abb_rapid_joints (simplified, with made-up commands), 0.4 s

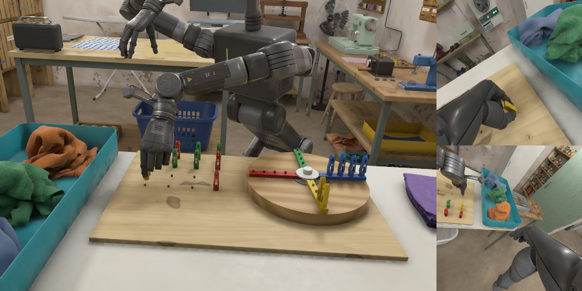R joints 136 53 -90 121 -90 90 -112, 437 -187 273, 0 0 -100, 100 0 0, 96, tips 15 -12 123, 21 106 124, 4 106 125, -13 107 122, -28 104 102. L joints 110 16 -116 61 72 -64 94, 721 143 54, 10 -12 -99, -80 -60 0, 0, tips 15 -36 124, 17 -56 126, 6 -43 70, -10 -40 62, -21 -39 56. Torso joints 189. Base. Camera 1253 773 510, -72 -55 -42, -62 78 4
T_ROB_R: MoveAbsJ [135.6,53.2,-89.5,120.9,-90.1,90.3,-112.2], v10, fine, tool0;
T_ROB_R: g_MoveTo 96.0;
T_ROB_R: Set_thumb [15.0,-12.0,123.1];
T_ROB_R: Set_index [21.1,105.6,124.2];
T_ROB_R: Set_middle [3.9,106.3,125.3];
T_ROB_R: Set_ring [-12.5,106.7,121.6];
T_ROB_R: Set_little [-28.2,104.4,102.2];
T_ROB_L: MoveAbsJ [109.8,15.7,-115.7,61.2,71.9,-63.8,94.3], v10, fine, tool0;
T_ROB_L: g_MoveTo 0.0;
T_ROB_L: Set_thumb [14.7,-35.9,124.1];
T_ROB_L: Set_index [16.9,-56.1,125.5];
T_ROB_L: Set_middle [6.4,-43.3,70.3];
T_ROB_L: Set_ring [-9.7,-40.2,62.5];
T_ROB_L: Set_little [-20.6,-39.0,56.4];
Set_torso [188.8];
Set_base [0.0,0.0,0.0];

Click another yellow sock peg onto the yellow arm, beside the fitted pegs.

T_ROB_R: MoveAbsJ [135.8,53.2,-89.3,120.8,-89.9,90.4,-112.3], v10, fine, tool0;
T_ROB_L: MoveAbsJ [116.5,25.6,-118.4,74.9,71.4,-73.8,108.5], v300, fine, tool0;
T_ROB_L: Set_thumb [16.8,-49.2,119.3];
T_ROB_L: Set_index [18.8,-42.4,120.2];
T_ROB_L: Set_middle [6.4,-43.4,66.1];
T_ROB_L: Set_ring [-9.6,-40.3,58.4];
T_ROB_L: Set_little [-20.6,-39.5,53.4];
Set_torso [187.2];
